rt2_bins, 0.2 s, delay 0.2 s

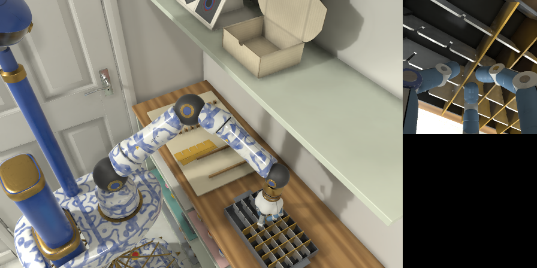R 438 -348 60, -1 4 -100, -13 -99 -4, 19, tips 0 -22 146, 12 10 143, -12 9 144. Base. Camera -97 -723 1126, 41 56 -72, 80 -60 -1

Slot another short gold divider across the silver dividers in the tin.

0 128 128 134 128 128 128 139 128 126 128 133 130 128 125 130 127 128 128 128
